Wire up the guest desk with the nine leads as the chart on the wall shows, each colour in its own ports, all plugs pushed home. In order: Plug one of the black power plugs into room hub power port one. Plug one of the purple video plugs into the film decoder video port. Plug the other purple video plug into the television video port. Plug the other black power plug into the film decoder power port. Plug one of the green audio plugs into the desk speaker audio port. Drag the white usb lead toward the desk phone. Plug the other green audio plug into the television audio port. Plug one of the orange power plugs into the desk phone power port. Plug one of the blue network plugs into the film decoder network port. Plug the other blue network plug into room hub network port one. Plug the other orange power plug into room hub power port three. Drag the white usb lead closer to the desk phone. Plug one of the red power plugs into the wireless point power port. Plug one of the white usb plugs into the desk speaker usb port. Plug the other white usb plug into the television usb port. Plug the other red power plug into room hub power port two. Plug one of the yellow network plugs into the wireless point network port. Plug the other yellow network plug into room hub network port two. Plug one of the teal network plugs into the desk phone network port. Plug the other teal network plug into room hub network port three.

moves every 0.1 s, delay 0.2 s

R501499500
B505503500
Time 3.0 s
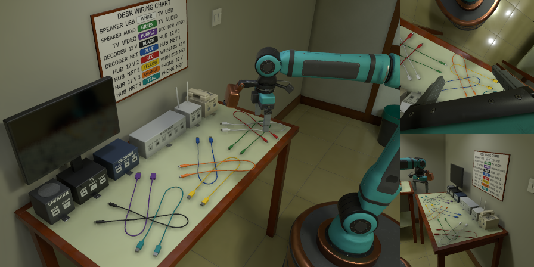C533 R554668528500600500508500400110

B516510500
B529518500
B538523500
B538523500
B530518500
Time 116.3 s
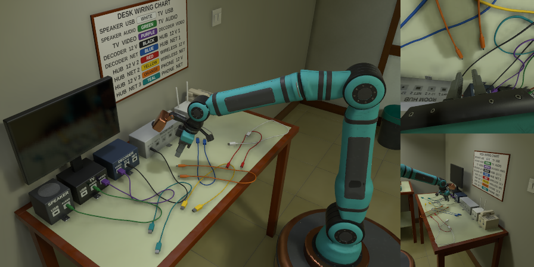C533 R476712540461592503492500400022

hold
hold
R501499500
hold
hold
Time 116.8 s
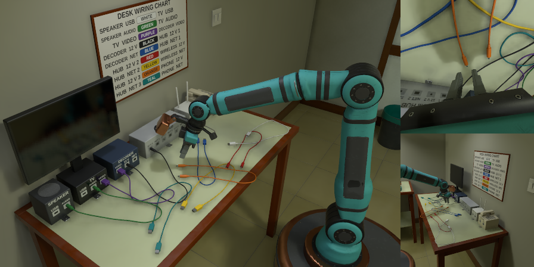C533 R479715542465594500499500400022

hold
R500503499500500503500
R500508500500499507500
R499515500500498511500
R499521501500497514500
R499525501500497514500
R499526501500498512500
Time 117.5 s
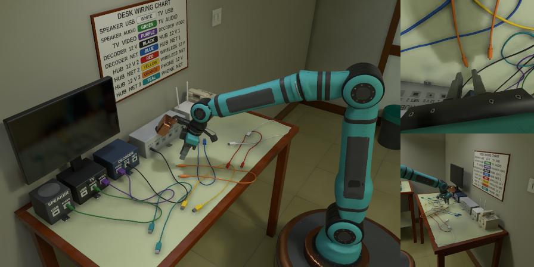C533 R478717542460592500500500400022

R500522501500499508500
R500518501
R501511500
hold
hold
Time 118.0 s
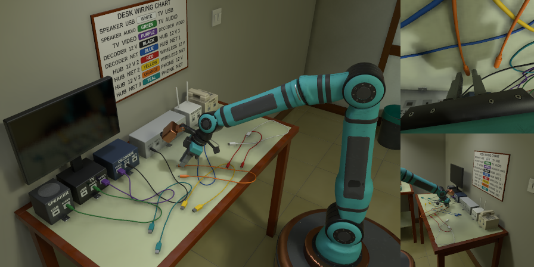C533 R478727542447585498503500400022

hold
hold
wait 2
R501498500500500501478
hold
hold
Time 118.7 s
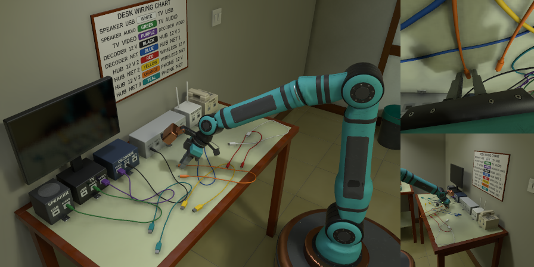C533 R478729542447585498503500400022

R501499499
R501493499
R502483500500502500500
R506469501500505500500
R511454503500508500500
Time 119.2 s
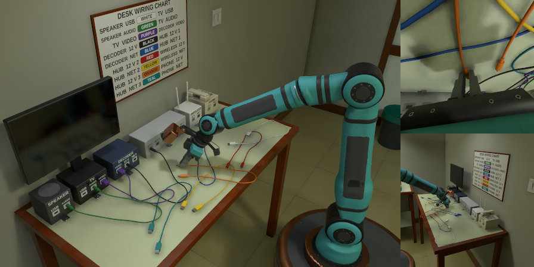C533 R478728542447584498503500400010

R518443506501511500500
R523436509501512501500
R528433511501513501500
R532432512501513501500
R535433515500513501500
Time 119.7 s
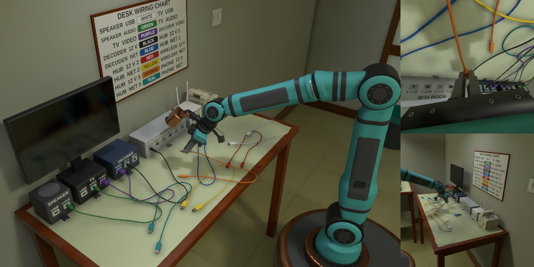C533 R483709545446584505491500400010

R537434518500513501500
R539437522501514501500
R541440526501514501500
R543444530501514501500
R545448536501514502500
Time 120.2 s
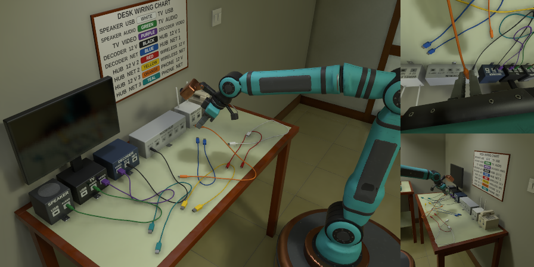C533 R497683552447583515473499404010

R546452540502514502500
R547456544502514502500
R548460547502514502500
R548464549502513502500
R549468552502513502500
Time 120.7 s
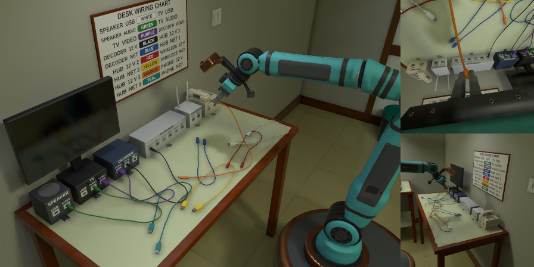C533 R515663567448582526455499411010

R549472554502513501500
R550476556502514501500
R550480557501514500500
R550484558501514500500
R550488560500514499500
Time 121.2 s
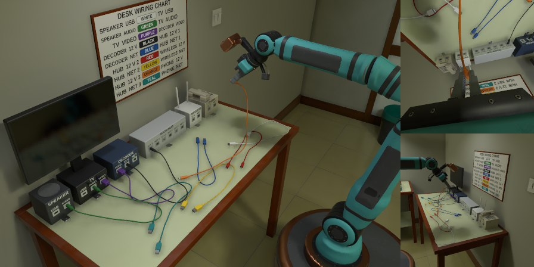C533 R534651588452580536439499420010

R550492561500514499500
R549496562500514498500
R549500562499513498500
R548503562499513498500
R548505562498513498500
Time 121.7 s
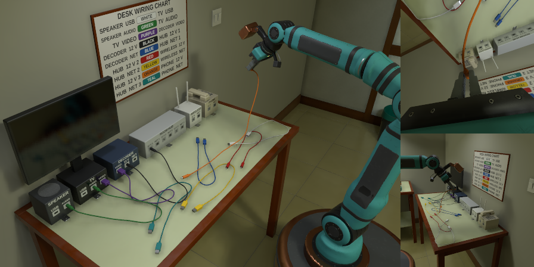C533 R554647611460580544426499433010

R548507562498513498500
R548508562498513497500
R548508562498513497500
R546507559498513498500
R542506555499512498500
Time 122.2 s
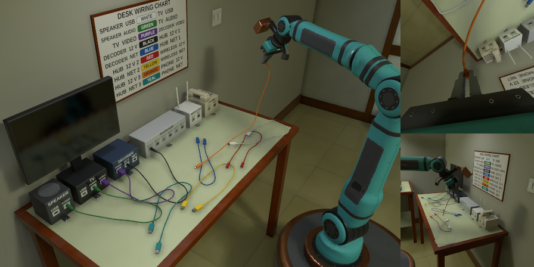C533 R572649636470583547415499447010

R537506547499510499500
R530504538499508499500
R521503526500506499500
R513501515
hold
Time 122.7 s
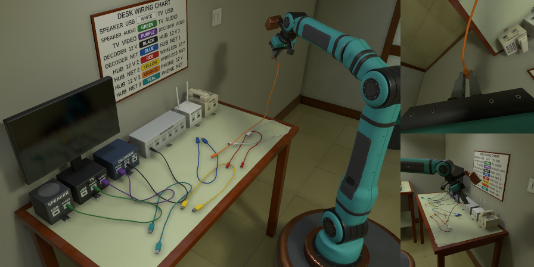C533 R587652656478585549408499460010

hold
hold
hold
R501499499
hold
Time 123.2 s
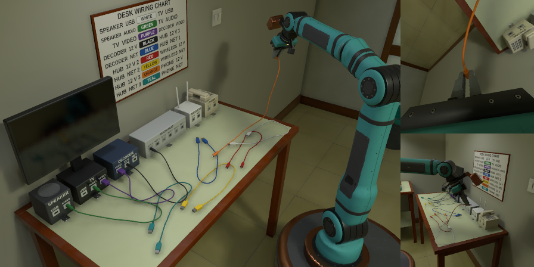C533 R589652658480584550407500463010

hold
hold
hold
hold
R502494508501499501500
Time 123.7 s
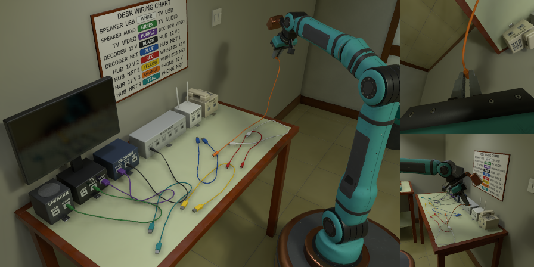C533 R589653658480584550407500463010

R503492518503498502500
R500496529505495502500
R496507533505493503500
R487526522504491502500
R479544507501491501500
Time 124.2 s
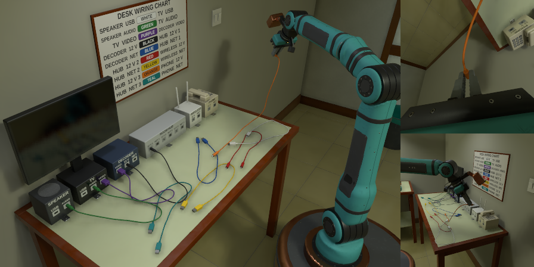C533 R589651665477583552409500460010

R474556491499491499500
R471559483498492499500
R469559478497492499500
R467558475497492499500
R463555473497491498500
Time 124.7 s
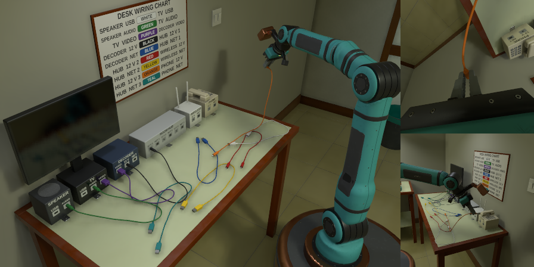C533 R580670666471582549414500449010

R459551471498491499500
R455546469498491499500
R452542467499491500500
R449537466499490500500
R446533466499490500500
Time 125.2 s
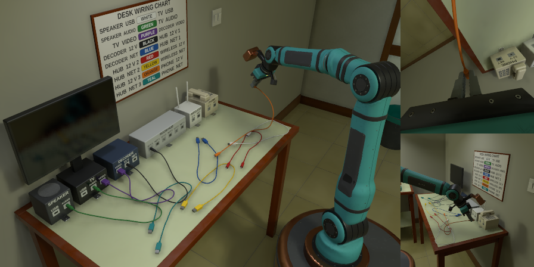C533 R564692655468584543421500439010

R443531468499490500500
R441531472499490500500
R440532480499490501500
R439532489500490501500
R443530499500490501500
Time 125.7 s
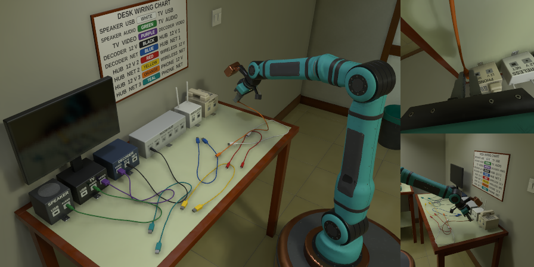C533 R541706643463585537430501429010

R450527506500491500500
R460522511500493501500
R471516512500495501500
R482509509500497501500
hold
